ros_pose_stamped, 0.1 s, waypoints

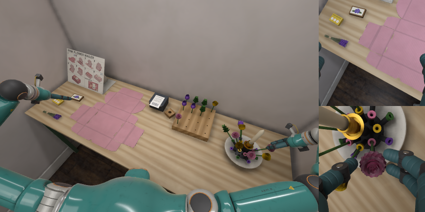R 381 -658 177, 16 38 -91, 44 -85 -28, 35, tips 0 -28 146, 12 23 146, -12 27 146. L 457 465 386, 60 23 -77, 8 -97 -23, 126, tips 0 75 145, 12 -74 147, -12 -74 147. Base. Camera 6 -117 898, 64 7 -76, 9 -100 -2
right_pose: {position: {x: 0.3810, y: -0.6578, z: 0.1773}, orientation: {x: -0.955, y: -0.208, z: -0.121, w: 0.174}}
right_gripper: {position: 0.0353}
right_thumb: {thumb_x: 0.0000, thumb_y: -0.0276, thumb_z: 0.1456}
right_index: {index_x: 0.0115, index_y: 0.0229, index_z: 0.1462}
right_middle: {middle_x: -0.0115, middle_y: 0.0268, middle_z: 0.1461}
left_pose: {position: {x: 0.4566, y: 0.4653, z: 0.3857}, orientation: {x: -0.940, y: 0.001, z: -0.319, w: 0.123}}
left_gripper: {position: 0.1261}
left_thumb: {thumb_x: 0.0000, thumb_y: 0.0751, thumb_z: 0.1455}
left_index: {index_x: 0.0115, index_y: -0.0741, index_z: 0.1465}
left_middle: {middle_x: -0.0115, middle_y: -0.0741, middle_z: 0.1465}
base: {forward: 0.0000, left: 0.0000, turn_left: 0.000}

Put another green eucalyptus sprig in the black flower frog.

right_pose: {position: {x: 0.3793, y: -0.6653, z: 0.1970}, orientation: {x: -0.955, y: -0.207, z: -0.121, w: 0.173}}
right_gripper: {position: 0.0475}
right_thumb: {thumb_x: 0.0000, thumb_y: -0.0331, thumb_z: 0.1455}
right_index: {index_x: 0.0115, index_y: 0.0313, index_z: 0.1462}
right_middle: {middle_x: -0.0115, middle_y: 0.0316, middle_z: 0.1461}
left_pose: {position: {x: 0.4562, y: 0.4655, z: 0.3863}, orientation: {x: -0.938, y: 0.000, z: -0.325, w: 0.122}}
base: {forward: 0.0003, left: 0.0001, turn_left: -0.001}
